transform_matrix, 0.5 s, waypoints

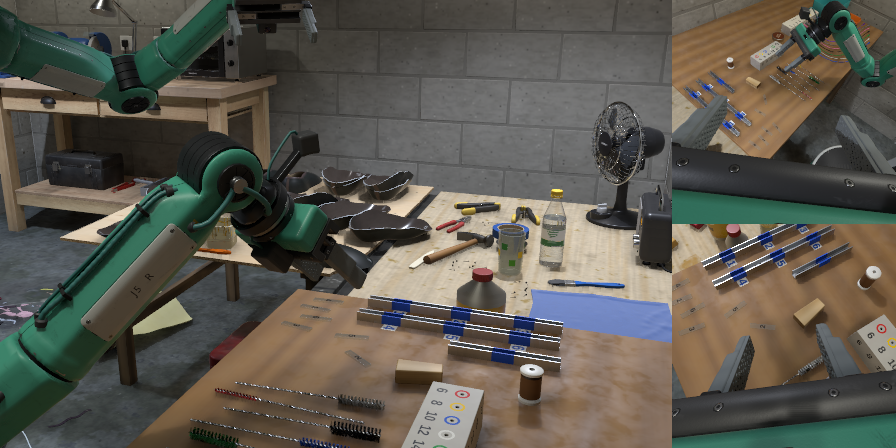R 558 -287 157, 66 24 -71, 47 -87 14, 63. L 586 108 416, -5 -88 -48, -100 7 -1, 110. Camera 315 -1065 479, 29 91 -30, 95 -30 0
right matrix: 0.585 0.470 0.662 0.558 0.428 -0.871 0.240 -0.287 0.689 0.143 -0.710 0.157; gripper: 0.063
left matrix: -0.044 -0.998 -0.050 0.586 -0.474 0.065 -0.878 0.108 0.879 -0.015 -0.476 0.416; gripper: 0.110

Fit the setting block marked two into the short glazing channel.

right matrix: 0.851 0.239 0.468 0.607 0.214 -0.971 0.107 -0.227 0.480 0.009 -0.877 0.056
left matrix: -0.045 -0.998 -0.050 0.585 -0.473 0.065 -0.879 0.109 0.880 -0.016 -0.475 0.416
